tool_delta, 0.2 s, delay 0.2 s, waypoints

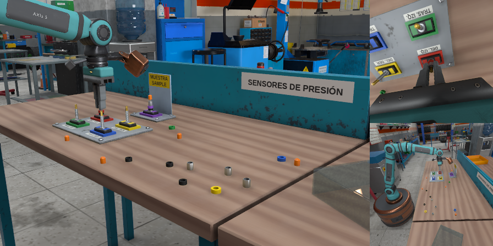R -274 239 1189, 0 100 0, -67 0 74, 12. Camera 296, -1 25 97, 100 2 0

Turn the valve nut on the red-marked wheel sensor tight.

R500500500500500593488
